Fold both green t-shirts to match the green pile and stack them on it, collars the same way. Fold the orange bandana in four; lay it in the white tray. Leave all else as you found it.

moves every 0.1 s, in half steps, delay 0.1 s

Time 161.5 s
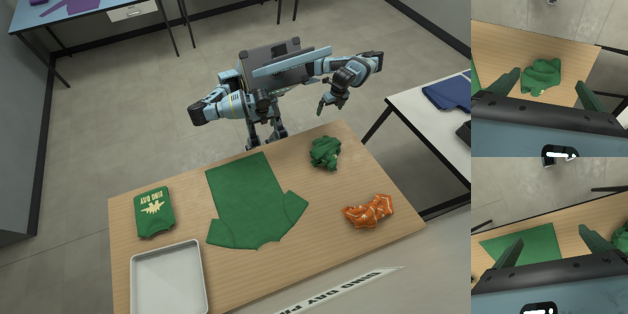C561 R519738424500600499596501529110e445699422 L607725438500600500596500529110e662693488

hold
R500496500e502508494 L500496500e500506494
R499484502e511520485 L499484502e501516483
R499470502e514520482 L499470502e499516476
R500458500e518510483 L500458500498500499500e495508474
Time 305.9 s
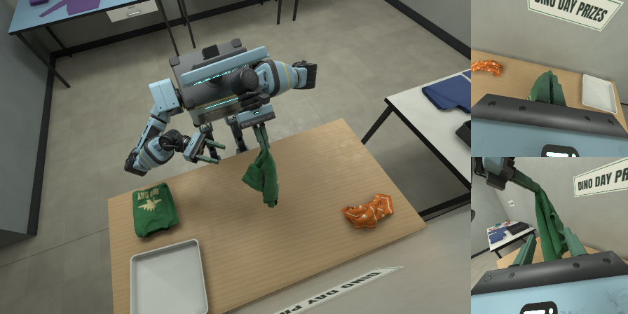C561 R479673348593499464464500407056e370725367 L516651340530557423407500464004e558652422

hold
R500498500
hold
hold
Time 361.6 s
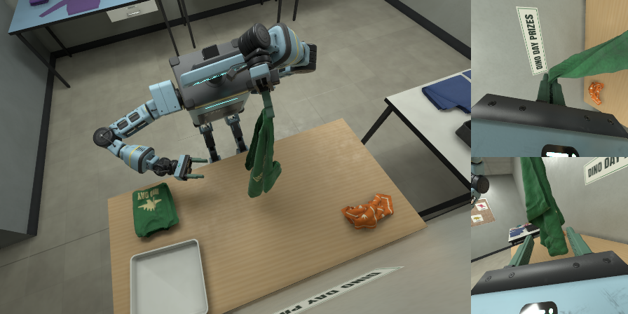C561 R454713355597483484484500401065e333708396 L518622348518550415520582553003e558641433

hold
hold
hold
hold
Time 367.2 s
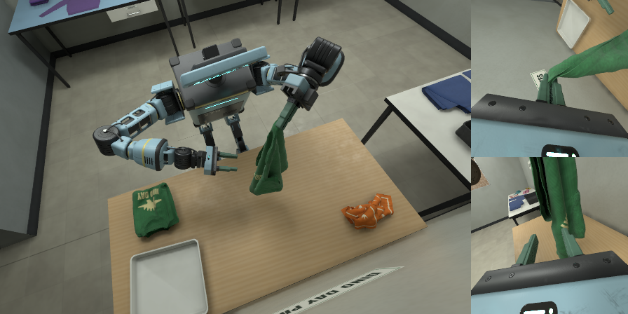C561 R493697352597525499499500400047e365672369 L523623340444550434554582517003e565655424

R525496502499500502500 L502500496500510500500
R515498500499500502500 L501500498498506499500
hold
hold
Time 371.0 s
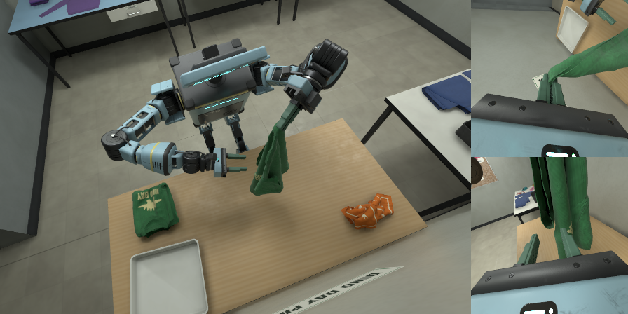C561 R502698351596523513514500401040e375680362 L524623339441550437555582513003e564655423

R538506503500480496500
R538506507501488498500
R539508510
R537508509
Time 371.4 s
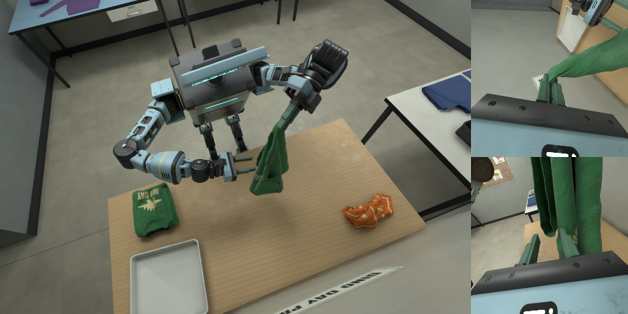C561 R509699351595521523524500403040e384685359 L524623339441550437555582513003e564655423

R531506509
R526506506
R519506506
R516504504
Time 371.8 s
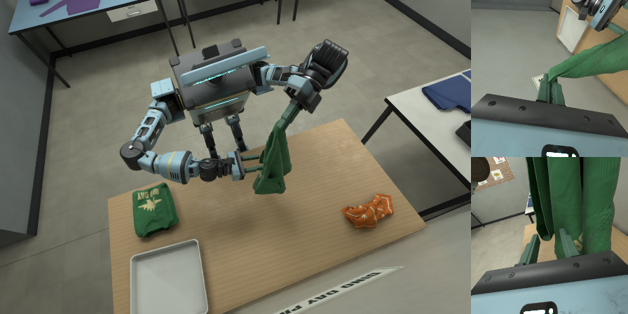C561 R516701353595521523524500403040e389685357 L524623339441550437555582513003e564655423

hold
R502500501
hold
hold
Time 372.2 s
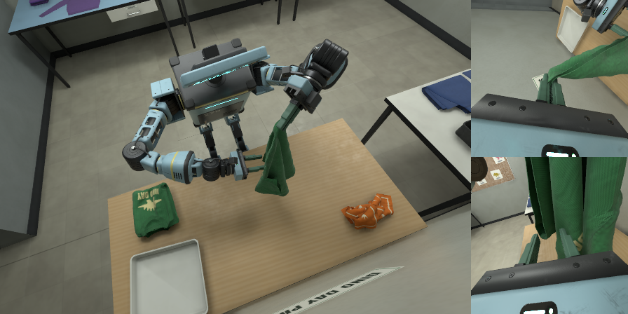C561 R517701354595521523523500403040e390685357 L524623339441550437555582513003e564655423

hold
hold
hold
hold
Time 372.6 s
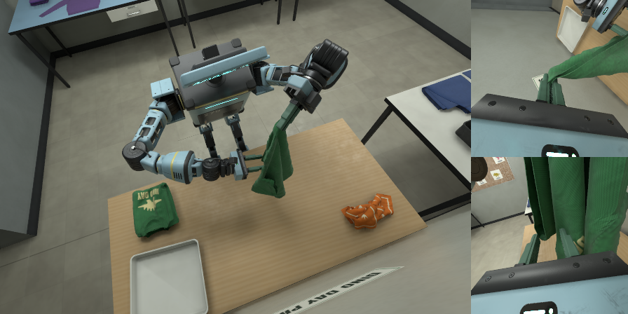C561 R517701354595521523523500403040e390685357 L524623339441550437555582513003e564655423

hold
hold
hold
hold
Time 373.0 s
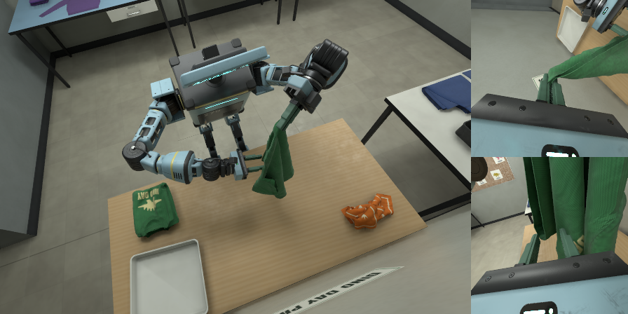C561 R517701354595521523523500403040e390685357 L524623339441550437555582513003e564655423

hold
hold
hold
hold
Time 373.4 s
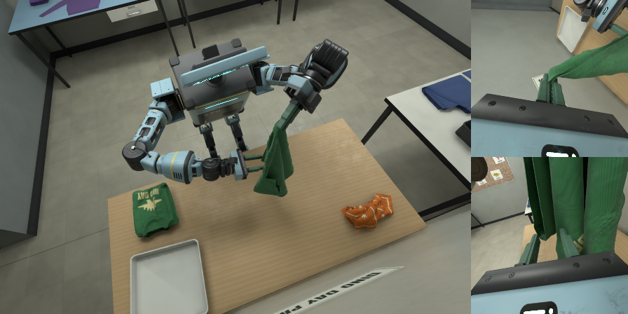C561 R517701354595521523523500403040e390685357 L524623339441550437555582513003e564655423

hold
hold
hold
hold
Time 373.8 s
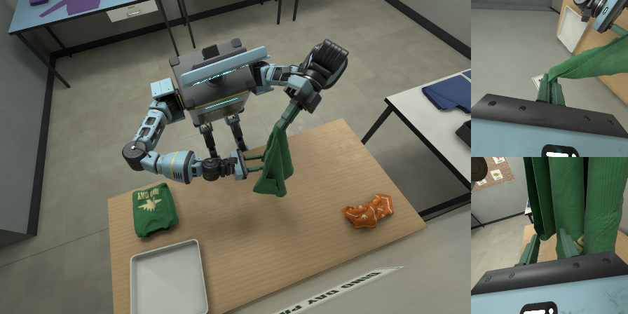C561 R517701354595521523523500403040e390685357 L524623339441550437555582513003e564655423

hold
hold
hold
hold
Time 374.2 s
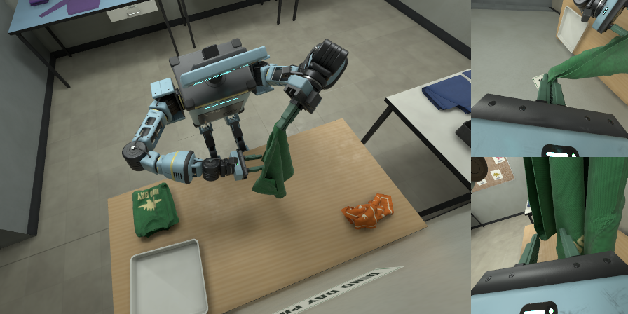C561 R517701354595521523523500403040e390685357 L524623339441550437555582513003e564655423

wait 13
R498500504500500500493
R500498506500500500490
R499498508
R499498508500498500494
R497498507
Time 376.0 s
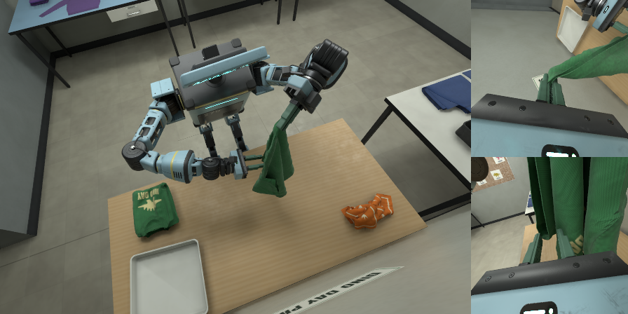C561 R517701355595521523524500403025e390685357 L524623339441550437555582513003e564655423

R498498506
hold
hold
R500500500
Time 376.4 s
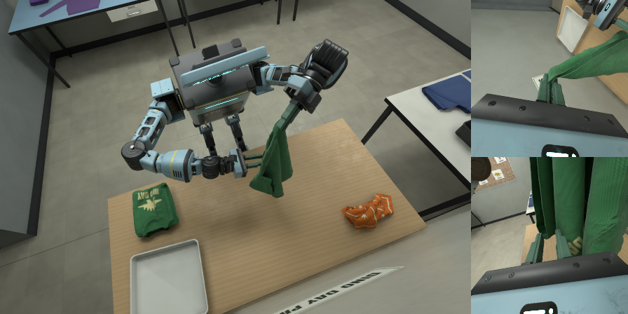C561 R517700356595521524524500403024e389685357 L524623339441550437555582513003e564655423

hold
hold
hold
hold
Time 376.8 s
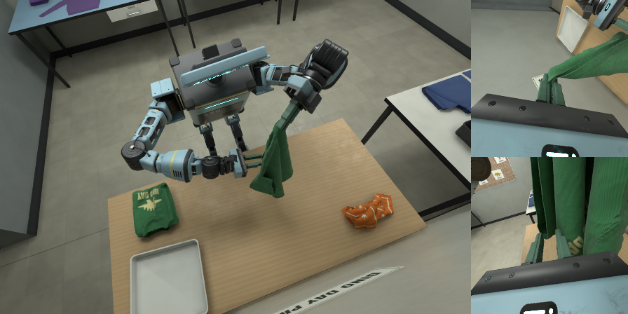C561 R517700356595521524524500403024e389685357 L524623339441550437555582513003e564655423

hold
hold
hold
hold
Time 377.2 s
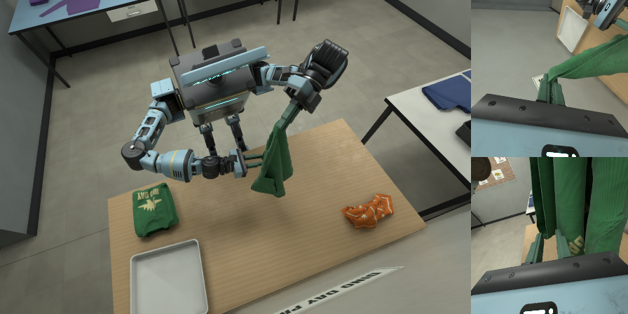C561 R517700356595521524524500403024e389685357 L524623339441550437555582513003e564655423

hold
hold
hold
hold
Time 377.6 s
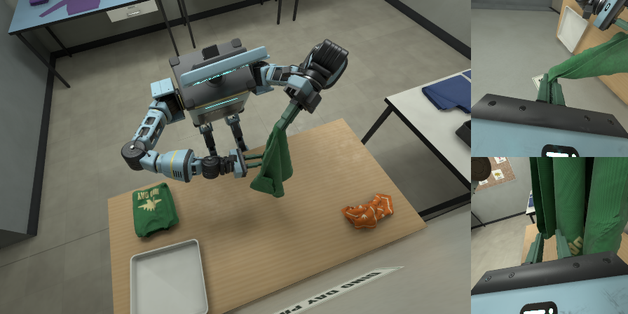C561 R517700356595521524524500403024e389685357 L524623339441550437555582513003e564655423

hold
hold
hold
hold
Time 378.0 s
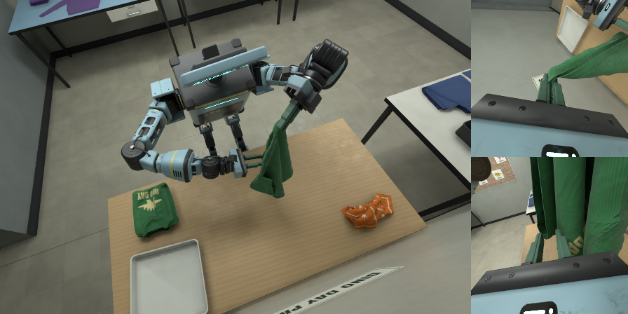C561 R517700356595521524524500403024e389685357 L524623339441550437555582513003e564655423

hold
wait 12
R500500504500500500508
R499500508500500500514
R499500508
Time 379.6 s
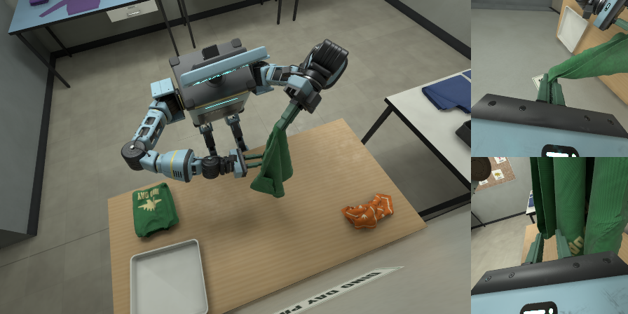C561 R517700357595521524524500403038e389684358 L524623339441550437555582513003e564655423

R497498507500500500506
R497498507
R499500508
hold
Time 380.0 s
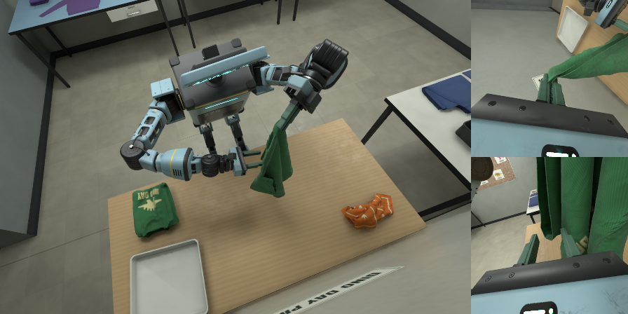C561 R516700359595521524524500403044e388684358 L524623339441550437555582513003e564655423

R499500502
hold
hold
hold
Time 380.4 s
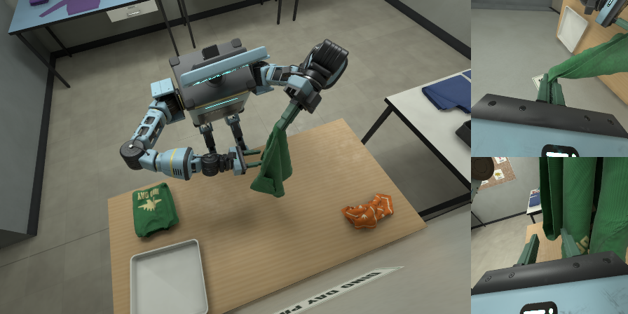C561 R516700359595521524524500403044e388684358 L524623339441550437555582513003e564655423

hold
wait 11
R502500501500506500500
R504500500500510500500
R507500499500516500500
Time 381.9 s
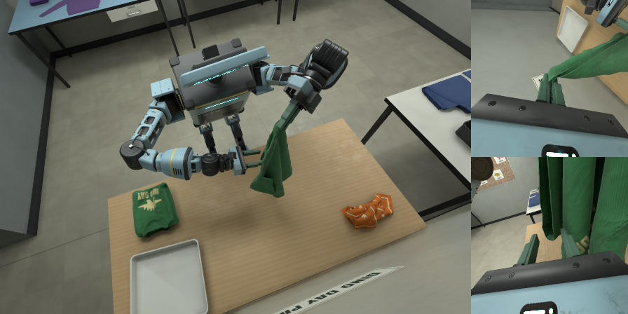C561 R516700359596521520520500402044e388682358 L524623339441550437555582513003e564655423

R512500498500520500496
R514502497500526500500
R512502496500528500500
R510500498500526500500
